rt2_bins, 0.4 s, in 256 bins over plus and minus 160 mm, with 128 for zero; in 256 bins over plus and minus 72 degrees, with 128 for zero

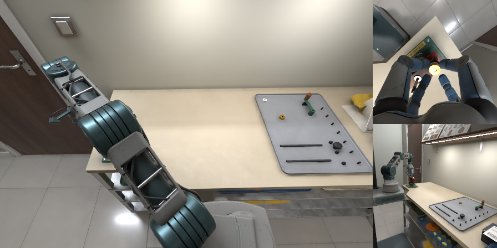R 464 493 169, 0 0 -100, 100 8 0, 34, tips 0 -27 157, 26 0 158, 0 26 158, -26 0 158. Base. Head -3 52. Camera 16 160 734, 62 -3 -78, -5 -100 0

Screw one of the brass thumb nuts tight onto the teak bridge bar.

0 128 128 128 128 128 129 207 128 129 128 126 128 128 128 126 128 130 128 128 128 128 128 128 128
